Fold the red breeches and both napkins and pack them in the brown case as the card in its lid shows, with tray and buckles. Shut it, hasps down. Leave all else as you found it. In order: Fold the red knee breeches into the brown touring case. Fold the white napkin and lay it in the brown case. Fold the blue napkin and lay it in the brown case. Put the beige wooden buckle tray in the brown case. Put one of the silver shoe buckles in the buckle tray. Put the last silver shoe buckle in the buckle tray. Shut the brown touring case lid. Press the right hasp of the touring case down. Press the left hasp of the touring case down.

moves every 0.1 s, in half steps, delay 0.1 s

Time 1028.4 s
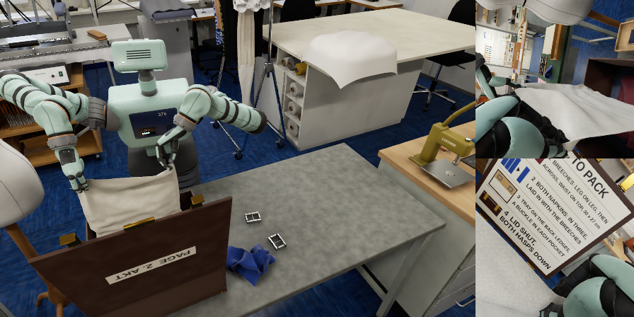C537 R392636400498600505537505407000t511537604i518539605m503540606e327592467 L447636422508587451598501518000t511458604i519458605m503459605e510638487

hold
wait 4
R502512500 L502506502500500498500
R506528499 L504516503
R509544495500498500500 L506528501498496498500
R510558491 L508538499499494496500
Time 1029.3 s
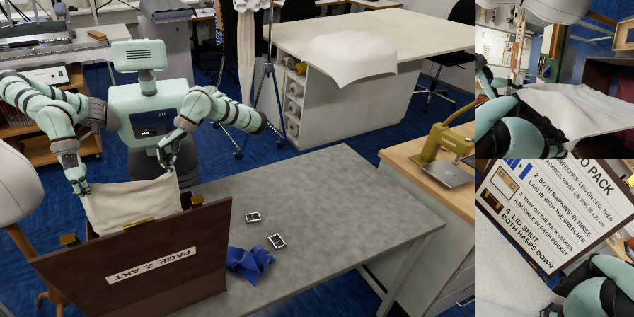C537 R393641400498600505537505407000t511537604i518539605m503540606e327592466 L447639422509587451598499518000t512458604i519458605m503459605e510639487

R510564491500498500500 L507544497501496496500
R510564491 L505550495501496496500
R508564491 L505554493499496496500
R506562491e513518480 L505556493499496494500
R503550492e513516482 L503550494
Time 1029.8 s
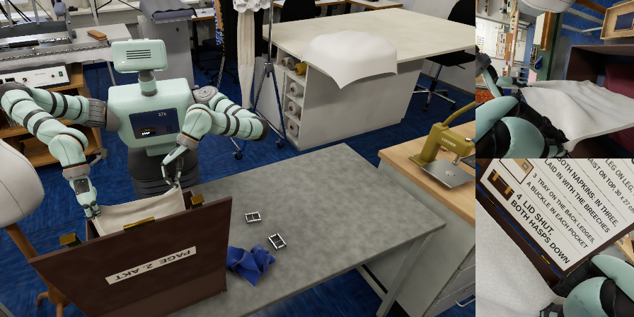C537 R396660396498600505538506408000t511537604i518539605m503540606e329598461 L450654420515586451597496523000t512458604i519458605m503459605e513646488

R501534496e508514487 L503538496498498498500
R500516500e506510491 L500518500
R500502502e503504496
hold
hold
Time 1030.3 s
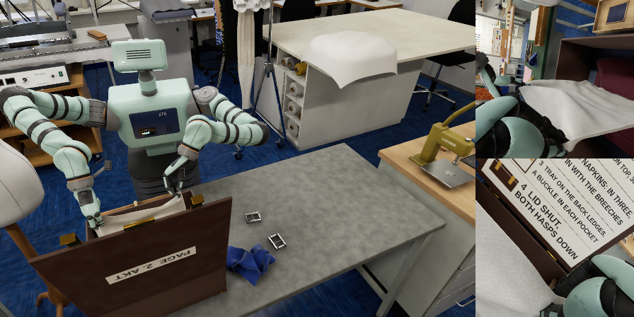C537 R396666395498600505538506408000t511537604i518539605m503540606e331600458 L450661419517585451597494524000t512458604i519458605m503459605e513652489

hold
hold
R502500498498500500500 L502500498500500498500
R503504494 L503504494
R506508491 L504510488498500498500
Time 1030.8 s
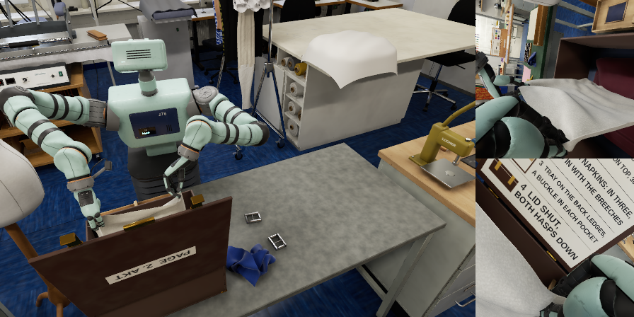C537 R397667395498600504539505408000t511537604i518539605m503540606e331600458 L450661419518585451597493524000t512458604i519458605m503459605e513652489

R509512485498498500500 L507514485
R510512479496498499500 L510514479498498498500
R510512477496500499500 L510514475496498497500
R510510475494500499500 L510512475494498497500
R513510474492500501500 L511508473494498497500
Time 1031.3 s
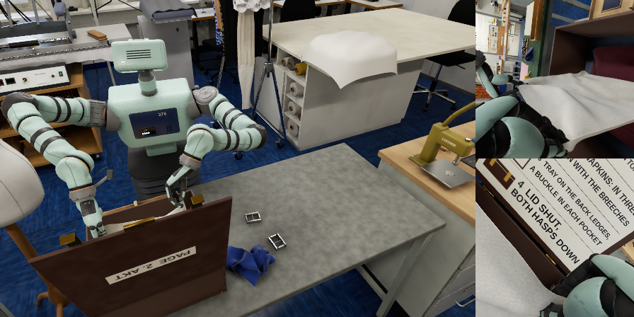C537 R399671389499600503539503408000t511537604i518539605m503540606e334604455 L453666412520584450597492525000t512458604i519458605m503459605e511654488

R513508474492500501500 L511506473494498497500
R513508474492500501500 L511506473494498497500
R510508475490500500500 L511510473494498497500
R510510477490500498500 L512512476i495527484
R510514477492500499500 L510514477496498497500
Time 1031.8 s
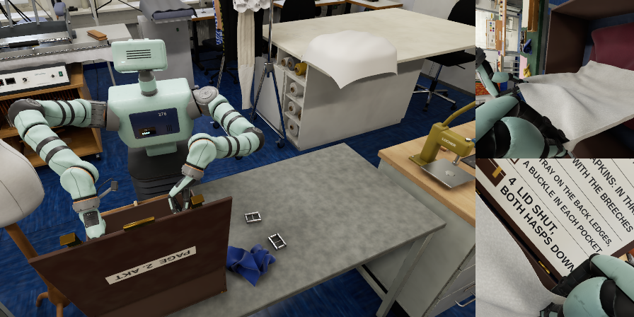C537 R402674380498600495539496408000t511537604i518539605m503540606e340607451 L456669404523581447596491527000t512458604i519458605m503459605e508657486

R512516478492500501500 L508516477494498497500
R510520479490500500500e524516490 L510520479494498497500
R509522481490498498500e524518488 L510522479496496497500
R507522481492500499500 L507522481496496497500
R509522483492500499500 L507522483494498497500
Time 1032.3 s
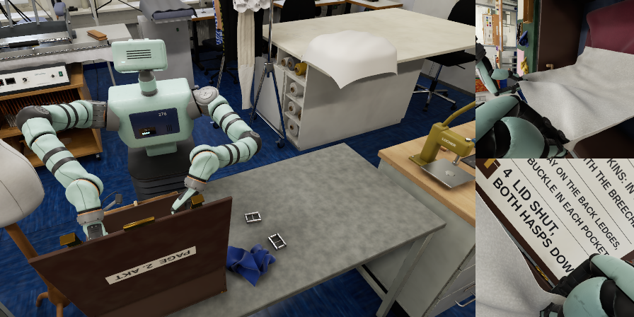C537 R405680373499599488540489409000t511536604i518539605m503540606e345611448 L459675397526579445595489529000t512458604i519458606m503459605e506660485

R507522483492500501500e512530488 L507522483496498497500
R507524485492500501500e507538485 L507524483496496497500
R507524485490500498500 L507524485496496497500
R506526487492498499500 L506526487496498497500
R506526487492498499500 L506526487496498497500
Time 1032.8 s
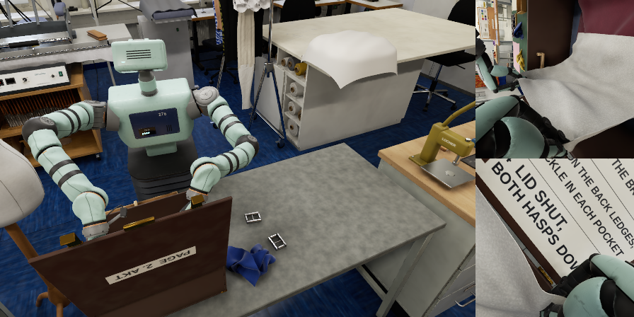C537 R408688368500598481540483410000t511536604i518539604m503540606e348619445 L461683392529577443594488532000t512458604i519458606m503459605e503663484

R506528489492500499500 L506526489496498497500
R504524490492500501500 L506524491496496497500
R505522495492500501500 L503520492496498497500
R503514496494500499500 L501514494496498497500
R500510498 L500510498
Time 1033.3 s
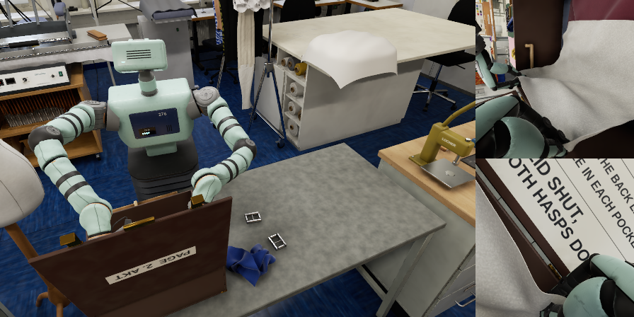C537 R409695364500597475540477412000t511536604i518539604m503540606e351625443 L462690388532575442593487534000t512458604i519458606m503459605e501667484

R500504502498500500500
hold
hold
hold
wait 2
Le501490496
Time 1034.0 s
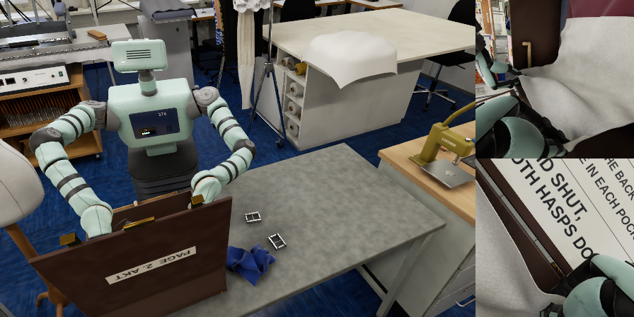C537 R409697364500596474540476412000t511536604i518539604m503540606e351627442 L463691387533574441593487535000t512458604i519458606m503459605e501668484

Le511468496
Le515448494
Le513442494
Le509442495
Le503442494
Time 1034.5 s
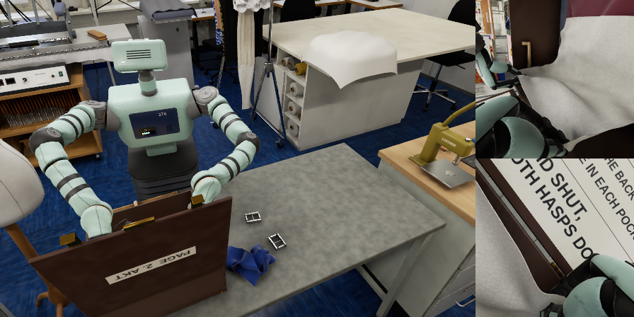C537 R409697364500596474540476412000t511536604i518539604m503540606e351627442 L462691387533574441593486535000t512458604i519458606m503459605e504658484

Le497442493
Le493454493
hold
hold
hold
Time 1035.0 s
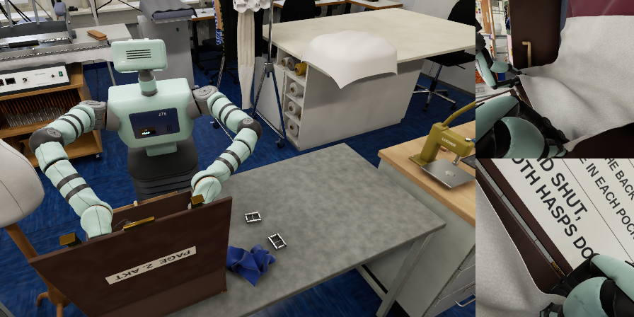C537 R409697364500596474540476412000t511536604i518539604m503540606e351627442 L463691387533574441593487535000t512458604i519458606m503459605e505645483

hold
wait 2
R497498508 L499500504
R496500513504502503500 L499502504502500498500
R493502519506502503500 L497502506504498499500
R490504523508502503500 L496504510504498499500
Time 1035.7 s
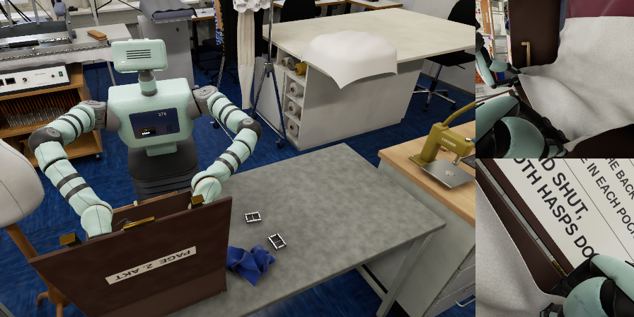C537 R409697365500597475540477411000t511536604i518539604m503540606e351626443 L463692387533574442593486535000t512458604i519458606m503459605e505645483

R489504529510504504500 L494504511506498499500
R488504533509504506500 L493502515506498499500
R486502534509502506500e502486502 L491500519506496499500
R486500534512502504500 L490500523509496497500
R488498535513502504500 L487498528511496498500
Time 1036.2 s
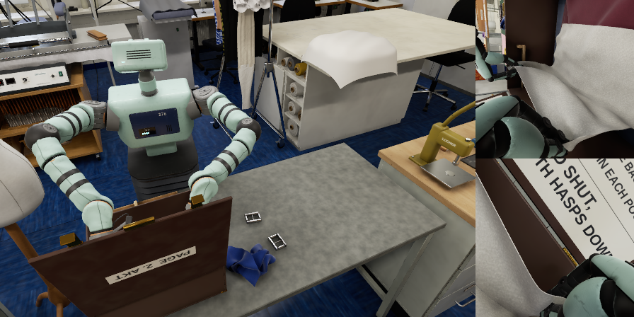C537 R406699372495598483539486409000t511536604i518539605m503540606e349623444 L461694390535577447592483536000t512458604i519458606m503459605e505644483

R488496535511502506500 L486496534511494498500e496480499
R486500536511502506500 L486498538511494498500
R486498534512502504500 L486498538511496498500
R488500533513502506500 L486500536511496498500
R488504533515500507500 L486502534511496498500
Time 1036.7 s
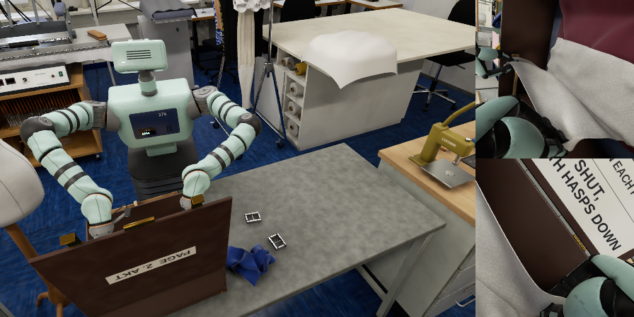C537 R402699381491599494537497407000t511537604i518539605m503540606e346618445 L457694399539581456590477538000t512458604i519458606m503459604e505640483

R488508533517500507500 L487506532511496498500
R489512531517502507500 L487506532511494496500
R489516529515502507500 L487508530511494496500
R489518529515502507500 L489512529511496498500
R490518525515502507500 L491516527510496500500
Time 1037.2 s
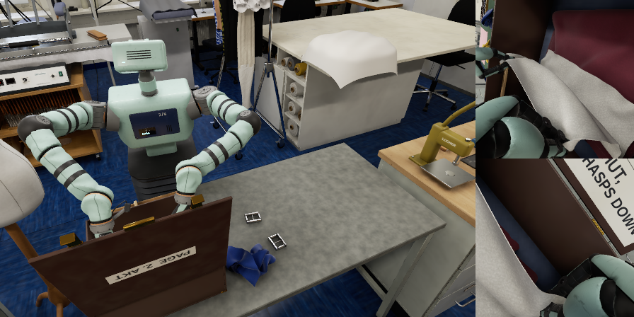C537 R399703390485599508536513408000t511537604i518539605m503540606e345618446 L454697408543583466587471540000t512458604i519458606m503459604e504637483

R492518523513502506500 L492516523509496497500
R492520521513502504500 L492520521509498497500
R493522519512502504500 L492522521509498497500
R493524517511502506500 L493526519509496497500
R495524517511500506500 L493528517508496499500
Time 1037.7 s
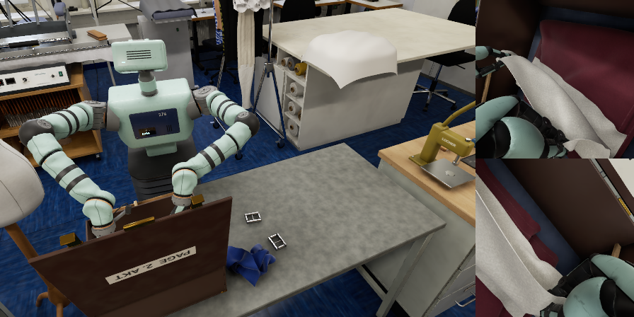C537 R396709396481596521533527409000t511537604i518540605m503540606e345621444 L452703414546585475585466539000t512458604i519458606m503459604e503638482

R496524513510500504500 L494528513506496499500
R496520512508502503500 L496524512506498499500
R498514510506502501500 L496518510504498499500
R499510506504500501500 L499512506502498498500
R499504504 L499504504
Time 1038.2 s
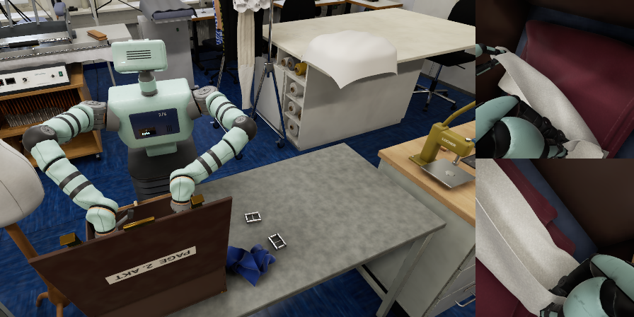C537 R395716399478593530531536412000t511537604i518540605m503540606e347625443 L450710417548586481584462540000t512458604i519458606m503459604e500641480

hold
hold
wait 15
R500498502 L502498502
R500500500502500502500 L502502498
R500500498504500503500 L503504494500500498500
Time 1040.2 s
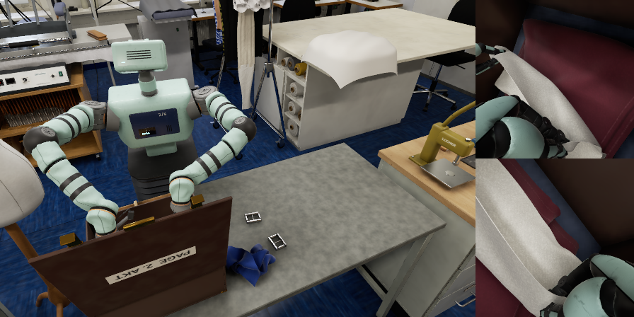C537 R395717399477593530531536412000t511537604i518540605m503540606e347626443 L450711417548586482583462540000t512458604i519458606m503459604e500642480

R502502498 L503504494500498498500
R502502498502500500500 L503504494500498498500
R502500498504500501500 L503504494
R502500498 L503504494500498498500
R502502498502500500500 L503504494501498496500
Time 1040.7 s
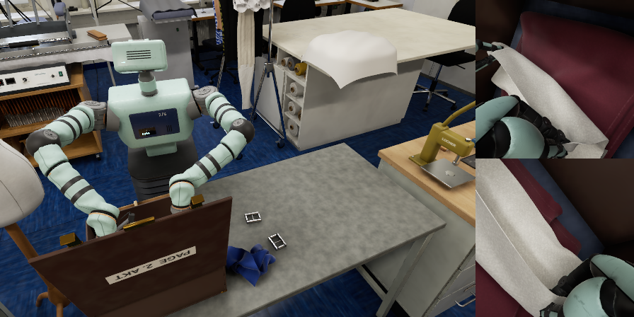C537 R395718398476591534530540413000t511537604i518540605m503540606e349628442 L451713415550585483582460540000t512458604i519458606m503459604e499643479

R503502496502500502500 L503502494
R501500496502500502500 L503502494
R502500498 L505504495500498498500
R503500496502500500500 L505504495
R503500496504502501500 L503504494500498498500
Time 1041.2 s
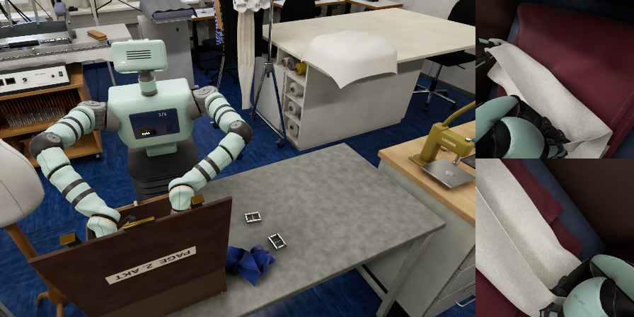C537 R396719397475590535530542414000t511537604i518540605m503540606e350631442 L452715413552584484581458541000t512458604i519458606m503459604e496645478

R503502496 L503502494
R501502496502500502500 L503502494500500498500
R502500498502500502500 L503504494500498498500
R502500498502500500500 L503504494500498498500
R503500496502500500500 L503502494498498498500
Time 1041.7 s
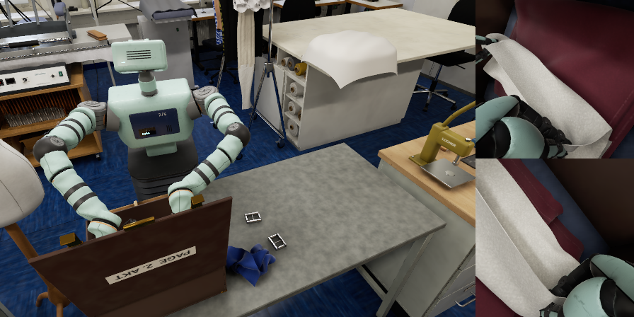C537 R397720395474589538528545415000t511537604i518540605m503540606e352634441 L453717411553583486580456542000t512458604i519458606m503459604e494646477

R503500496502500502500 L503502494499498496500
R503500496502500502500 L505504493
R503500496502500500500 L505502493
R502502498502500500500 L503502494500498498500
R503500496 L503502494
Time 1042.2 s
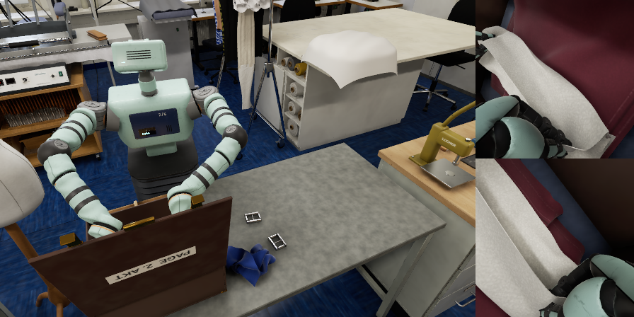C537 R398721393474588540528547416000t511537604i518540605m503540606e355636441 L454719408555582486578455543000t512458604i519458606m503459604e492648476

R503500496 L505502495498498498500
R503500496502500500500 L505502495
R503500496 L503502492498500498500
R503500496502500502500 L503502492499498496500
R503500496 L503502494
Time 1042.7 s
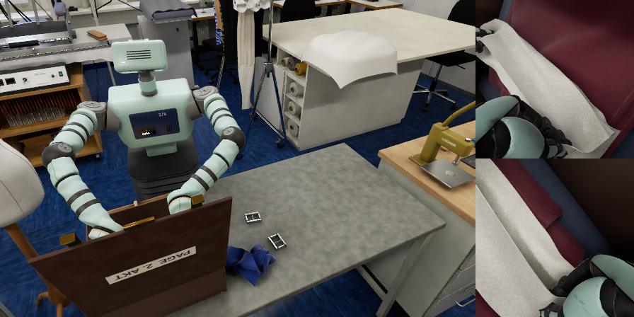C537 R399722392473587542528548417000t511537604i518540605m503540606e357639440 L455720406557581487577454544000t512458604i519458606m503459604e490649476

R503500496502500500500 L505502495
R503500496 L505502495500498498500
R503500496 L505504495
R503500496502500502500 L503504494498498498500
R503500496 L503502494
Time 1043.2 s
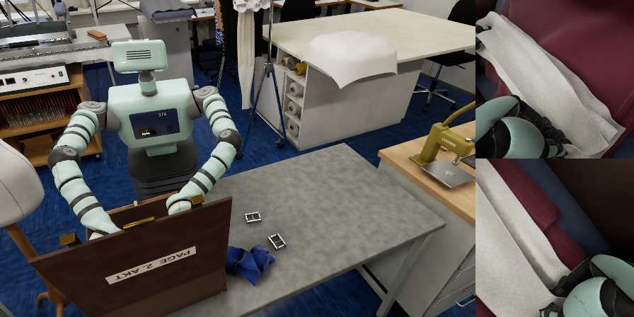C537 R399723390473586543527550418000t511537604i518540605m503540606e359643441 L456722403559580488575452545000t512458604i519458606m503459604e487651475

R503502496502500500500 L505504495
R503502496 L505504497498498498500
R503500496502500500500 L505504497
R503500496 L503502494
R502502498 L503502494498500498500
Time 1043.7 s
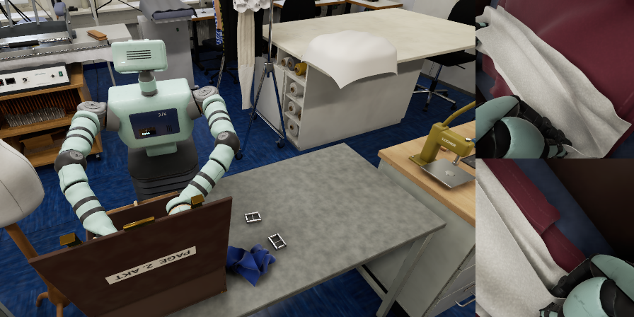C537 R400724387472585546527552419000t511537604i518540605m503540606e363647441 L457724401560579488574451547000t512458604i519458606m503459604e485653474

R500500502500500502500
R499496504 L502498502
R499496504500500500500
R499496504
hold
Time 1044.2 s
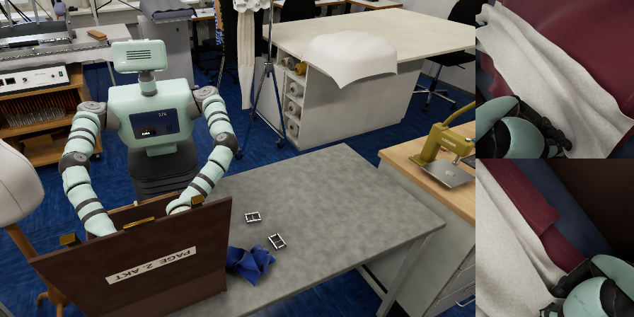C537 R401725387472584546526553419000t511537604i518540605m503540606e365649441 L458724400561579488573451547000t512458604i519458606m503459604e484654474

hold
R499494506t506533479i496476485m502485491 Li495526484m502511493
Rt505523487i497484491m501492494 L503496505t505477487i497518491m501506496
R497492506t502503497i499502499m501505498 L505496505500498500500t502499497i499501498m501495499
R497492508t501489501i500510500m499513499 L503496505t501514501i499491500m500488501e494498499
Rt500486501i500515501m498514500 L503494505500500500500t501518501i500487500m501488501e494496499
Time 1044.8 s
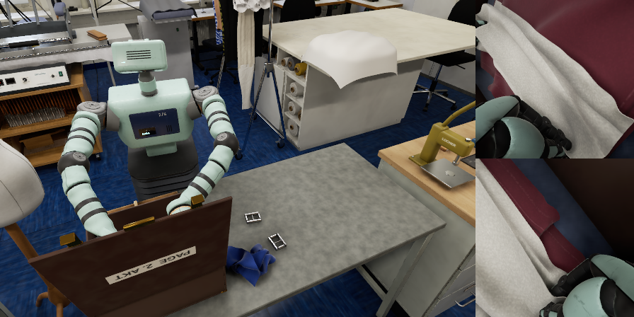C537 R401724387472584546526553419000t513537603i519542605m506542606e365648441 L458724400561579488573451547000t511458603i519456606m502458604e485654474

R497494506t500484502i499513500m498513500 L503494505t502520502i499489499m501490501
R499494508t500492501i499507500m499505500 L503496507t501511500
R499494508t500498500i499501500m500501500 Lt500503500m500499500
R499492506t500501500m501498500 L503494505t500499500i499499500
R499492506 Lm500502500
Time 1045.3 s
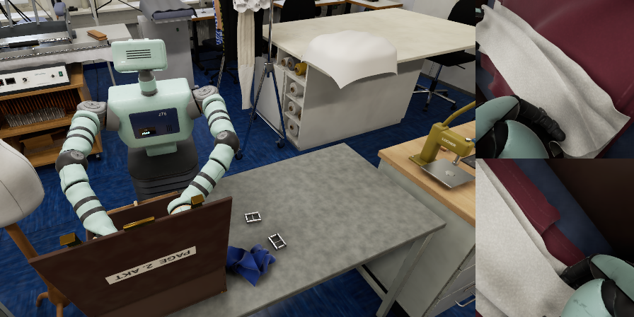C537 R400724388472584546526553419021t513523604i518556605m503556605e363647441 L459724401561579488573451547020t513477604i518444605m504445605e485652474

Ri500499500m500499500 Lt500498500i500501501
Lt500499500i500502501
R499496504
Li500502500
Rt500499500i500501500m500501500 Lt500501500i501500500m500499500
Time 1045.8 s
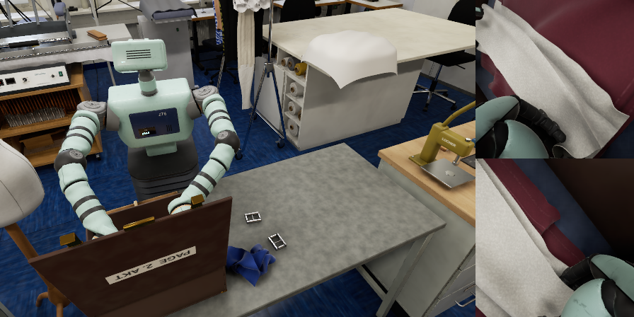C537 R400723388472584546526553419018t513524604i517555605m503555605e363646441 L459723401561579488573451547017t513475604i517446606m504447605e486652474

R502496498496500499500 L502494502
R503494492492500497500 L502490502500500502500
R506494487489498494500e506498501 L502486500499502504500
R509492483485498493500t500499500i500501500m500501500 L500482500497502504500t500501500i500499500m500499500
R509490481483498493500 L500480502497500504500
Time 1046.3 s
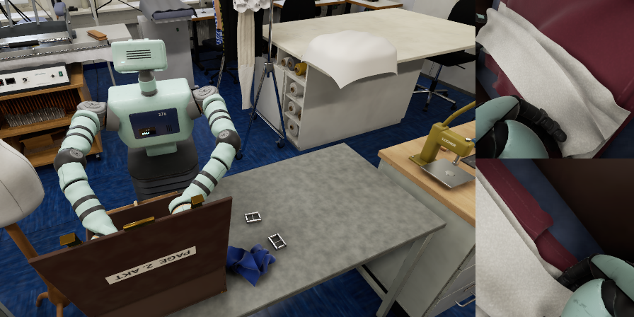C537 R402723385474588540529547416020t512523604i517556605m503556605e363645441 L459722400559580487574452547018t513476604i518445606m504446605e486651475

R507490483483498493500 L500476502499500504500m500499500
R507490485483498493500 L498474502501500506500
R507490485483498495500 L496472501501500506500
R506488487483500495500 L495470503501500506500
R506488489485500493500 L495470505501500506500
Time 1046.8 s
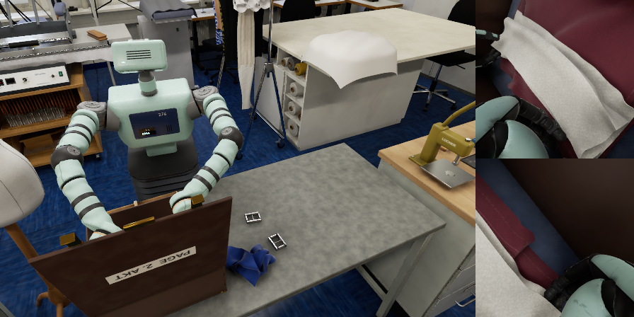C537 R404721379479594525532531411022t512522604i517556605m503556605e362642441 L458716400555582487577456547020t513477604i518445606m503445605e489649475

R503488492489498494500 L495474505501498506500
R503490496492498497500 L497480506
R502494500 L497488504500500502500
R500496502498500500500
hold
